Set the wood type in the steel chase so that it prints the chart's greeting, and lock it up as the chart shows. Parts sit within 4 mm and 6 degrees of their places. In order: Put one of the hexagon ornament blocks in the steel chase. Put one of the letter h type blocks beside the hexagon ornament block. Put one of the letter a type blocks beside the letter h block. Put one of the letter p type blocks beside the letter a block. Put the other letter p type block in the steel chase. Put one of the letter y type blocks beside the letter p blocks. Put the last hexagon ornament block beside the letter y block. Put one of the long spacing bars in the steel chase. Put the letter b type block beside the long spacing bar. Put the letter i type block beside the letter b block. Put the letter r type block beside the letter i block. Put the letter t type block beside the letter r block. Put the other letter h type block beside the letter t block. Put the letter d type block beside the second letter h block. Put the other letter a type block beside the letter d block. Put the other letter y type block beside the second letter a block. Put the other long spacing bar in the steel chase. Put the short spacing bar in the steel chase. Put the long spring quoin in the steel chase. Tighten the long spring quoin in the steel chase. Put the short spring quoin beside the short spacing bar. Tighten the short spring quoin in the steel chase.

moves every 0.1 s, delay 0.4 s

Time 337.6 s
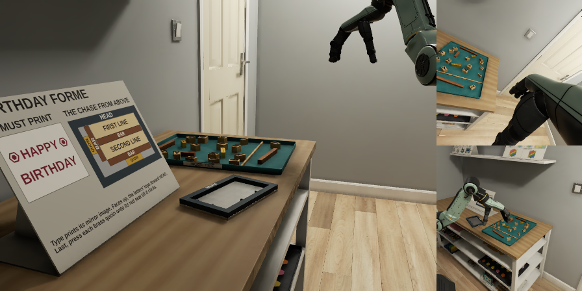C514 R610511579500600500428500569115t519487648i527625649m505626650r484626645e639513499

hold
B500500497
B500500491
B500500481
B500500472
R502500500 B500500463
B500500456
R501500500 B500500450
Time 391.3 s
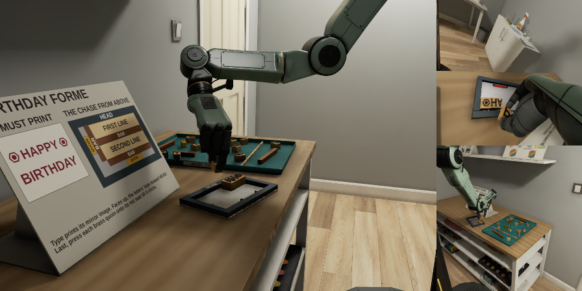C514 R499571484498600503541504409013t519534649i520578650m508554576r487551567e570508519

R504501491500488500500
R502500496500493500500
R501500499
hold
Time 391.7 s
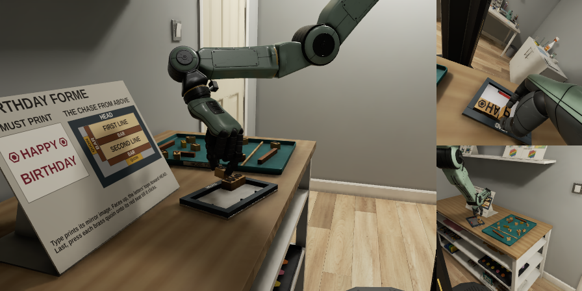C514 R503572476496600503575505434013t519534649i520578650m508554576r487551567e562501510

hold
R499502500
R499506499500501500500
R499510499500502500500
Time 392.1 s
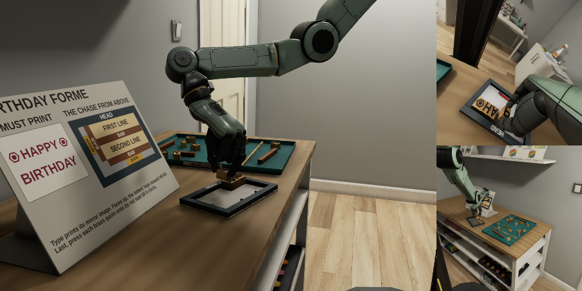C514 R503572474496600503580505440013t519534649i520578650m508554576r487551567e560499507

R499513499
R499513499
R500512500
R501508501
R502503503
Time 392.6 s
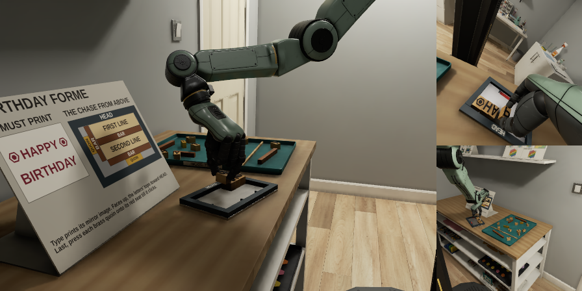C514 R503575473496600503579505439013t519534649i520578650m508554576r487551567e559498507

R502501503
R502500503
hold
hold
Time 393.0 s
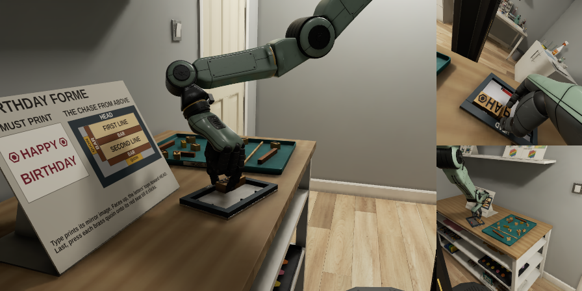C514 R503580473496600503579505439013t519534649i520578650m508554576r487551567e558497507

hold
Rt501505499i501495499
Rt499500500i500499500
Rt500499500i500501500
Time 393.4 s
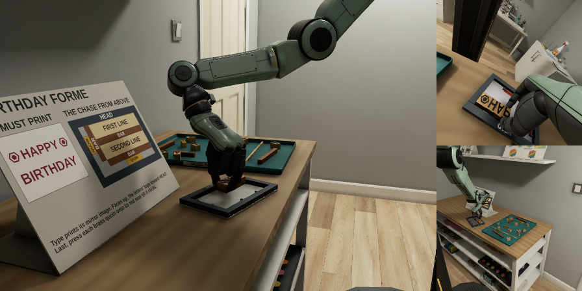C514 R504580475496600503579505439013t519534649i520578650m508554576r487551567e559498507

hold
Rt501499500i500501500
Ri500501500
Rt500497500i499503500
Rt500498500
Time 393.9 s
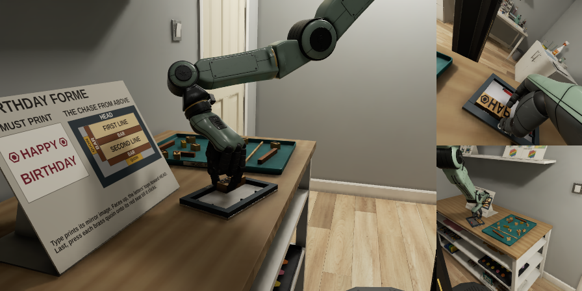C514 R504580474496600503579505439016t519532649i520579650m508554576r487551567e559498507

Ri500501500m500499503r500499502
Rm500499507r500499506
R500497500i500501500m500500507r500497508
R500490500m500500505r500498508
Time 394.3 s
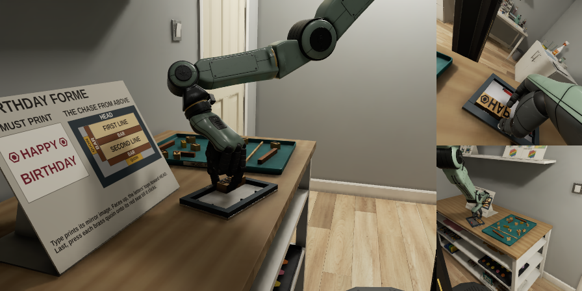C514 R504580474496600503579505439018t520530649i520581650m508554576r487551567e559498507

R500483501500501500500m500501504r500499506
R500477503500503500500m500500503r500500504
R499480509500507500500i500499500m500500503
R497490517500513499500m500500503
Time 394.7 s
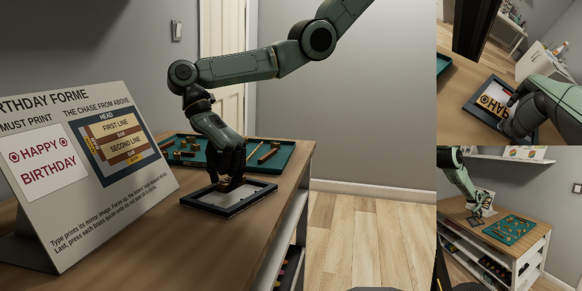C514 R504578474496600503579505439019t520530649i520583650m508553583r487549574e559498507

R494497526499519499500
R493499534499525499500m500500502
R492499538499529500500
R492499539499529500500m500499501
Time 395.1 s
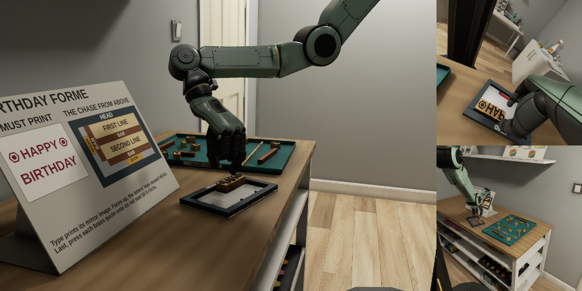C514 R503570477495600504574506433020t520529649i520583650m508553586r487548579e563502510

R492499539499529500500
R492499539500530500500
R492500540500530500500
R492500540499530500500
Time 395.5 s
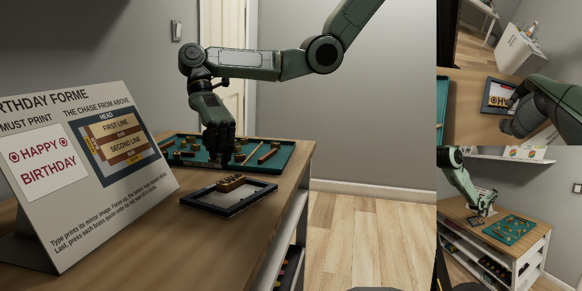C514 R500569492498600503542504409019t520529649i520583650m508553589r487548579e568507520

R492500540499530500500
R492500539500529500500
R492500539500529501500
R492500539500530501500
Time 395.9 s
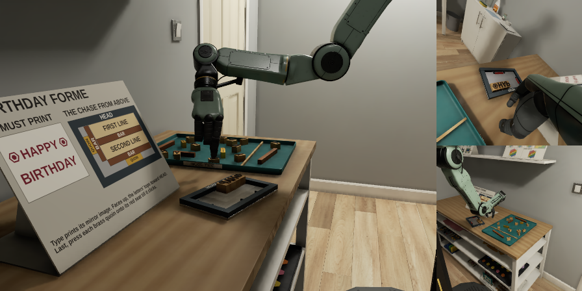C514 R496569512500600502490502400019t520529649i520583650m508552589r487548579e579513531

R492500539500530501500
R492500540500530501500
R493501539500529501500
R492501539501529501500
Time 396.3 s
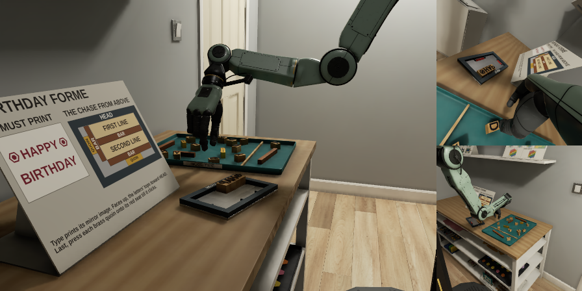C514 R493569528501600500452501412019t520529649i520583650m508552589r487548579e585516535

R492501539501530501500
R492501539501530501500
R492502539501530501500
R492502539501530501500
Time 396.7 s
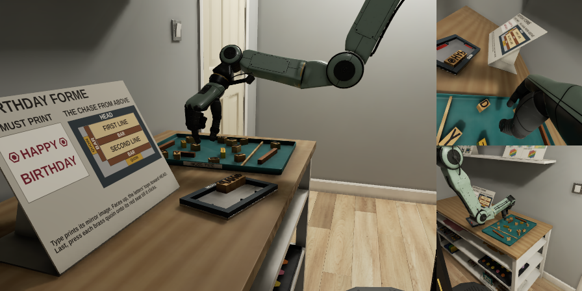C514 R490569546500600499418500443019t520529649i520583650m508552589r487548579e591518537

R492502539502530501500
R492502539502530501500
R492502539502529501500
R492502539502529501500
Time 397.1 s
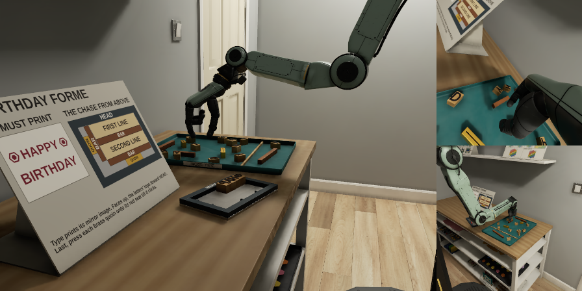C514 R486569563499600498401499487019t520529649i520583650m508552589r487548579e595519538

R492502538502530501500
R492502538502530501500
R492502536502528500500
R493502532502525500500
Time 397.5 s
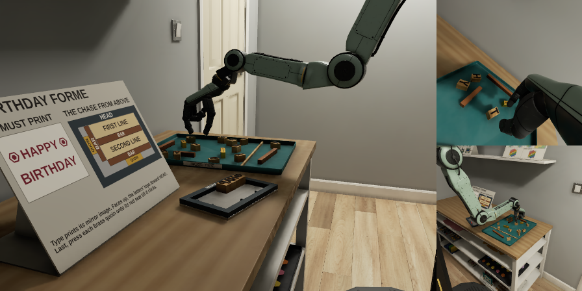C514 R483570583497600500408498538019t520529649i520583650m508552589r487548579e592518540

R494501525502520500500
R496500516502513500500
R497500507502506500500
R499500501501502499500
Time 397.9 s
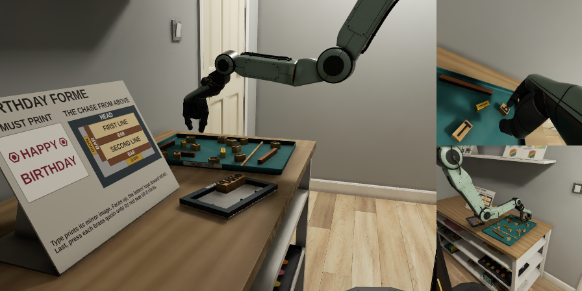C514 R480571598497600501429497570019t520529649i520583650m508552589r487548579e586515543

hold
hold
hold
R500500500
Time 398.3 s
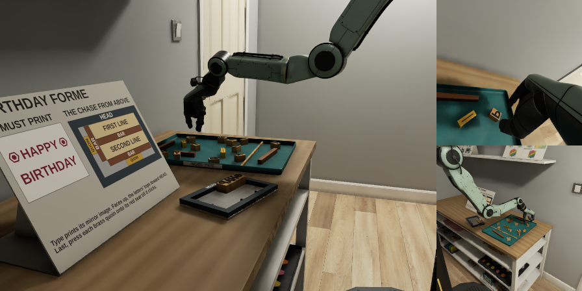C514 R479572604497600503442496581019t520529649i520583650m508552589r487548579e580512545

R499501500t500502500i500497500
R497503498t500503499i500496499
R494507496t500507499i501493499m500500498r500500498
R493514496500499500500t500501500i500499500m500500501r500500501
R493518496t500502500i500497500m499500500r500500499
R496516498t500498501i500503501m499500502r500500501
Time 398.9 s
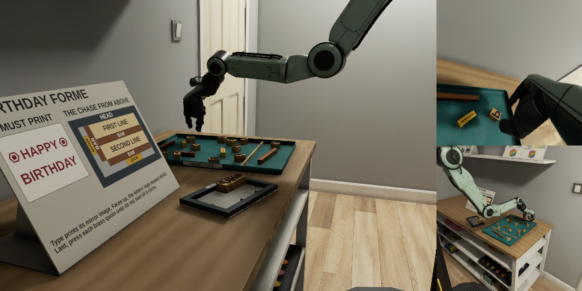C514 R478572604497600503442496581017t520530649i520581650m508552589r487548579e579511545

R499511500i500502500
R501507500r500500501
R500502500
hold
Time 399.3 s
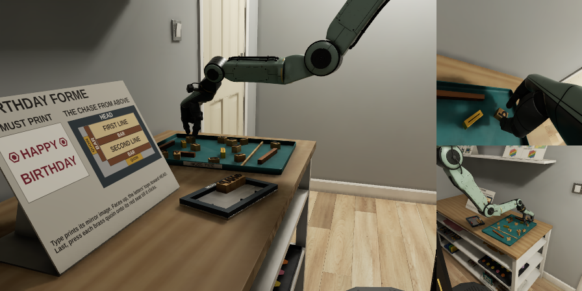C514 R475578602498600503441496581012t520534648i521578650m508552589r487548579e576510546

hold
Rt500505500i500497500
Rt500506500i500496500
Rt500506499i500496500
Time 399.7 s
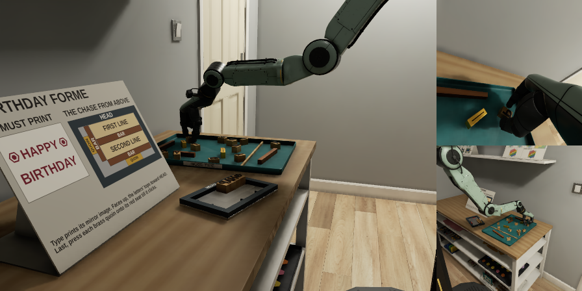C514 R475581603497600503441496581015t520532649i521580650m507552590r487549580e576510546

Rt500506500i500496500
Ri500496500
Rt500499500i500499500
Rt500503498i500496498m500500498r500500499
Rt501508497i501493498m501499496r500500496
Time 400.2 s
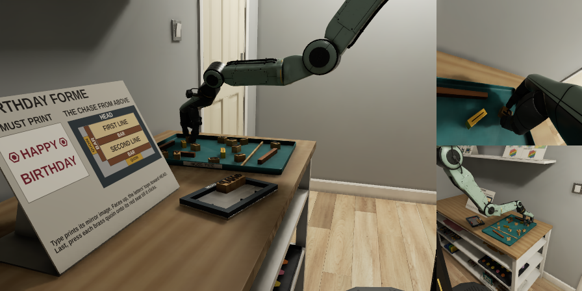C514 R475581603497600503441496581008t520537649i521576650m507552590r487549580e576510546

Rt501510497i501492498
Rm500500496r500500496
R500496500i501491498m500500496r500500497
R500489500t501509498m500500496r500500497
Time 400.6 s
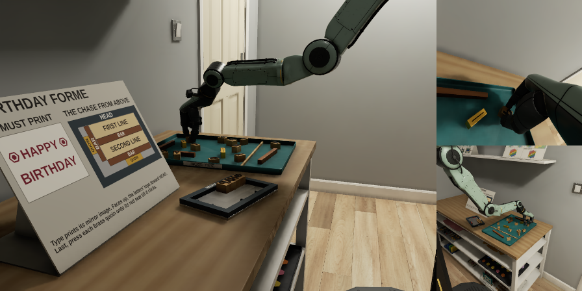C514 R475581603497600503441496581006t520538649i521575650m507552590r487549579e576510546

R500482499m500500496r500501497
R501476497500499500500
R502478490500496499500t501510497m500500496r500501497
R503487481499492499500
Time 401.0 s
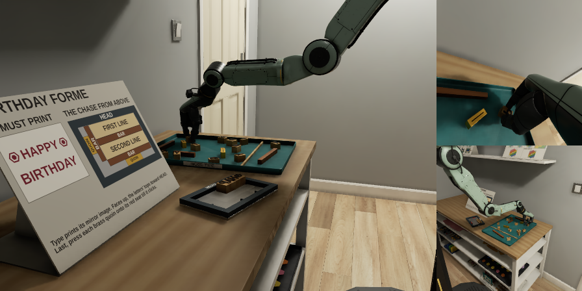C514 R475579603498600503441496581004t520539648i521574650m508552584r487549574e577510545

R505496470497487498500m500500497r500501497
R506499459496483496500
R507499452496481495500m500501498r500501498
R508498449496479495500
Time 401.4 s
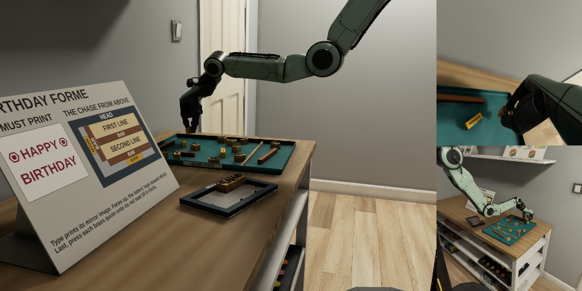C514 R476571601498600504439496579004t520539648i521574650m508552580r487550571e579511544

R508499448496479495500
R508500448497479495500
R508500448497479494500
R508500448497479494500
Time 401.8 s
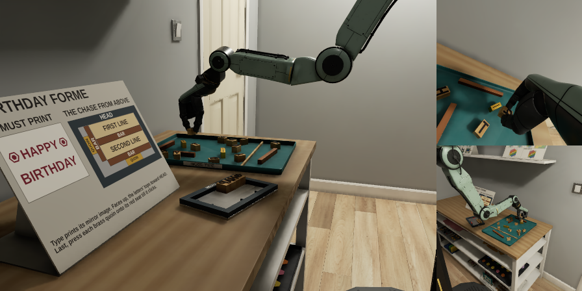C514 R479570580503600499419503559004t520540648i521574650m508553577r487551568e586516538

R507500447497478494500
R508500447498479494500
R508501447499479494500
R509502447499479493500
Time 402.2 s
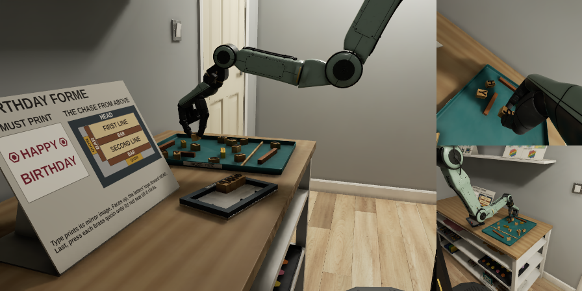C514 R483569557512599497405512530005t520540648i521574650m508553576r487551568e589518533

R508501446499479493500
R508501446500479494500
R508502446501479494500
R508503447501480494500
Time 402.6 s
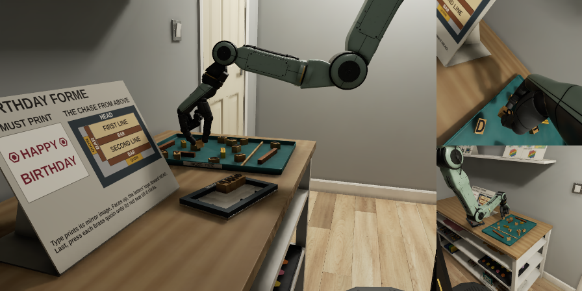C514 R486569537520598501402519502005t520540648i521574650m508553576r487551568e589518529

R509503446501480494500
R509502446502479495500
R509502446502479495500
R509503446502480495500
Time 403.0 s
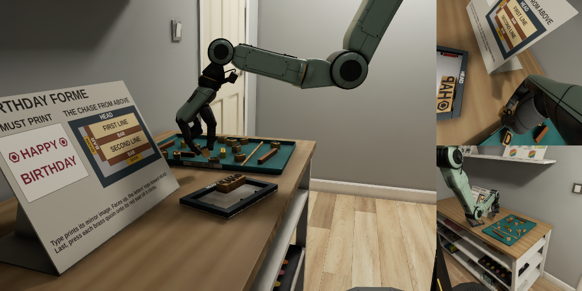C514 R490570513527596510409529472005t520540648i521574650m508553576r487551568e586517523

R509503450503481496500
R508503456503483497500
R507502466502487498500
R504501478501492498500
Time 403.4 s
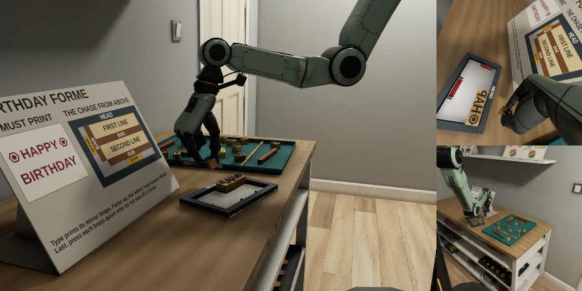C514 R495571487530592525427539443005t520540648i521574650m508553576r487551568e579513512

R502500489500496499500
hold
R500500500
R500500500499500500500
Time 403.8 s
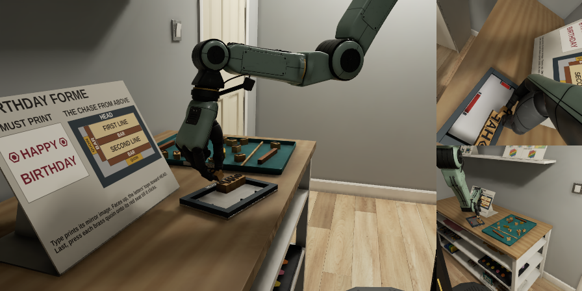C514 R498572471527590535443545431005t520540648i521574650m508553576r487551568e576510505

hold
hold
R499502501500501500500
R499505502500502500500
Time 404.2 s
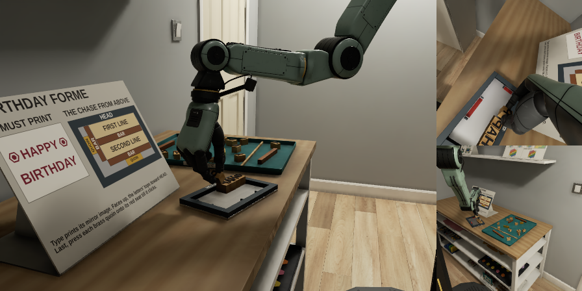C514 R498572468527589537446545429005t520540648i521574650m508553576r487551568e575509503

R499509502
R499512501499502500500
R499512500
R500510501
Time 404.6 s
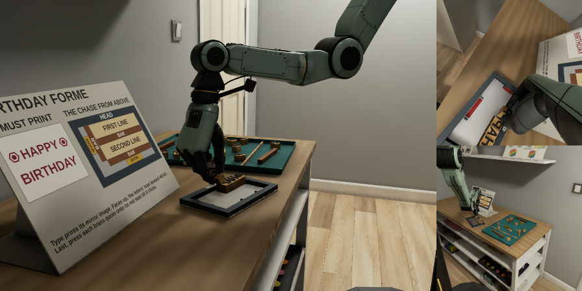C514 R498573468527589536446545429005t520540648i521574650m508553576r487551568e575509504

R501506501
R502503502
R502501503
R502501503
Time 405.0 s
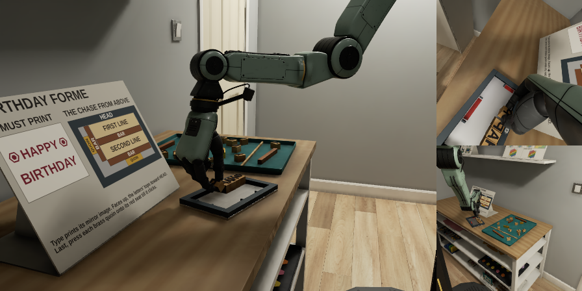C514 R498579468528590535444544430005t520540648i521574650m508553576r487551568e575509504

R501501501
R500501499
R499501498
R499501498
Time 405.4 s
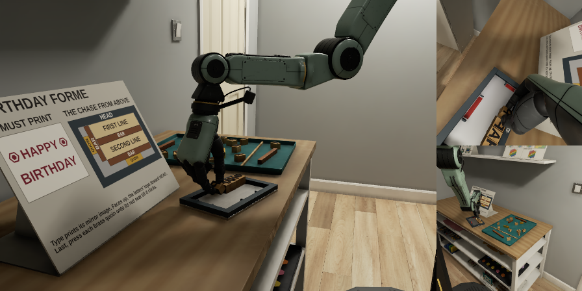C514 R498579469528590534444544430005t520540648i521574650m508553576r487551568e575509504

hold
hold
hold
Rt501505499i501496499
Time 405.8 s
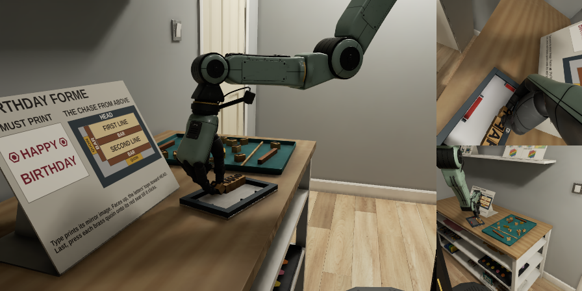C514 R498579469528590535444544430005t520539648i521574650m508553576r487551568e575509504

Rt501500500i500499500
Rt500499500i500501500
R500501500
Rt500500499i500501500
Rt500499500i500501500
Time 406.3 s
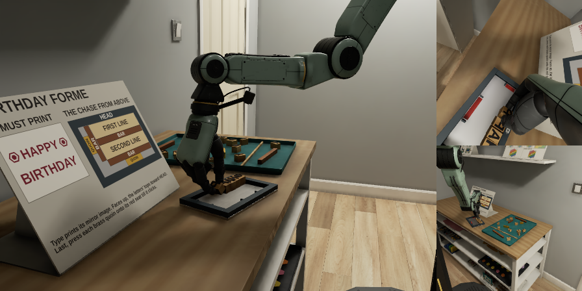C514 R498579469528590535444545430006t519539648i521574650m508553576r487551568e575509504

Rt500498500i499503500
Ri499502500
R500496500t500498500
R500489500
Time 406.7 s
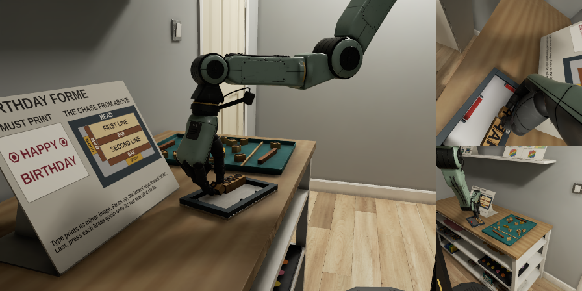C514 R498580469528590535444544430008t519537648i521575650m508553576r487551568e575509504

R499483502m500500502r500499503
R498478506500502501500m500500505r500499506
R494481517498505502500m500497507r500499506
R489489531496509503500m500499508r500499507
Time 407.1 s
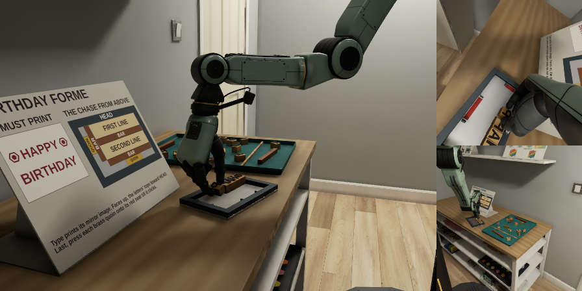C514 R498578469528590535444544430011t519535648i520577650m508553576r487551568e575509504

R485495543495512504500m500501505r500499506
R482497550494514506500m500502504r500499505
R482498551494514507500m499501504
R482498551495514507500m499500503
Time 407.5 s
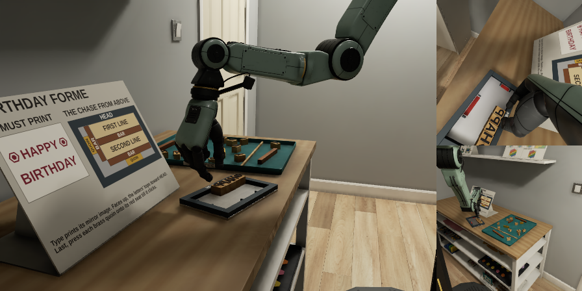C514 R496570474527591531439541432011t519535648i520578650m508551582r487550573e577511509

R482499551496514507500m500500502
R482500551496515508500m500500501
R483501551496515508500
R483501551497514508500
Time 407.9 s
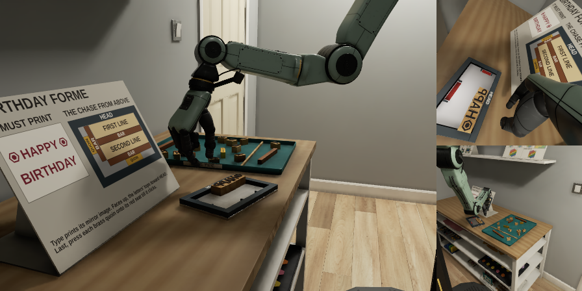C514 R488569495523596517423529443011t519535648i520578650m508552588r487548579e580514519

R483502550498514509500
R483503550498515509500
R483504549498515509500
R484505547499514509500
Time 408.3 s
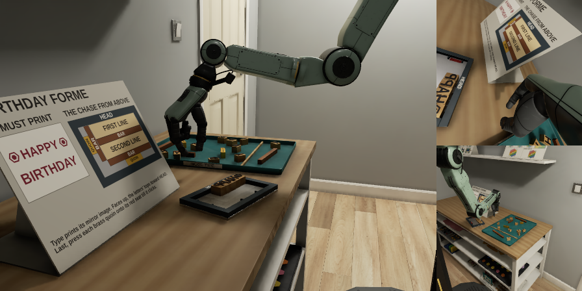C514 R480569518515599506409516461011t519535648i520578650m508552589r487548579e583516527

R487504538500511507500
R491503525501508505500
R495501514501504503500
hold
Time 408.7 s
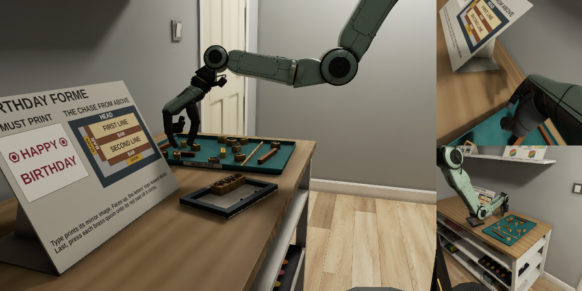C514 R473570537504600500402504480011t519535648i520578650m508552589r487548579e584516532

hold
hold
hold
hold
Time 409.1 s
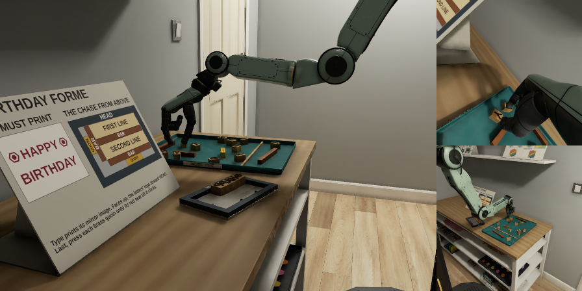C514 R468572550496600500400496492011t519535648i520578650m508552589r487548579e584515536

hold
R499500500
hold
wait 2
R501503496500501501500t501498501i500502500
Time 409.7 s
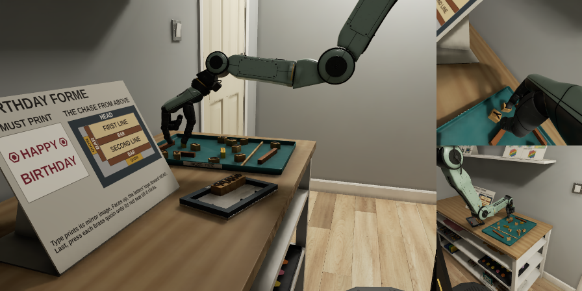C514 R468572550496600500400496492011t519535648i520578650m508552589r487548579e584515535

R501508494
R501514493t500498500
R500518494
R501517496
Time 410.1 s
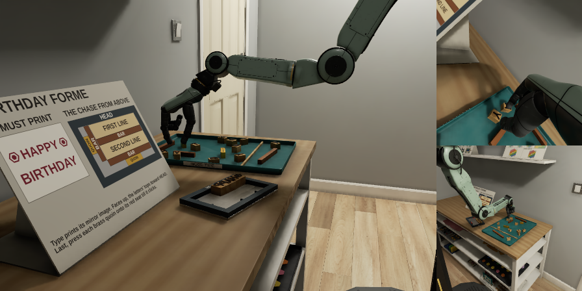C514 R468572549495600500400495493012t519534648i520578650m508552589r487548579e584516535

R501512498
R500506500
R500502500
hold
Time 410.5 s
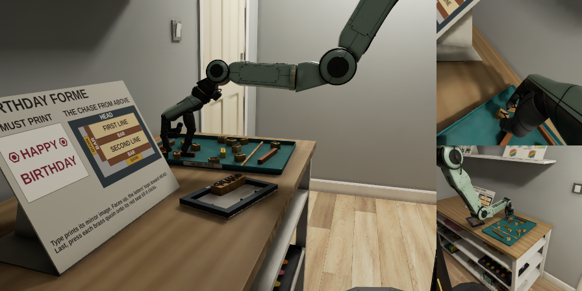C514 R468578547495600500400495493014t519532649i521579650m508552589r487548579e584516534

hold
Rt500504500i500496500
Rt500505500i500494500
Rt500505500i500494500
Rt500504500i501494500
Rt500504500i501494500
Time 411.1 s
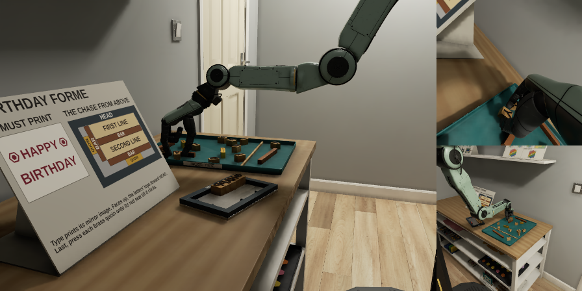C514 R468581547495600500400495493014t519532648i521579650m508552589r487548579e584516534

Rt500502500i501496499
Rt501506498i501493497m500500498r500500498
Rt501510497i502490496m500500496r500500496
R500496500i501491497
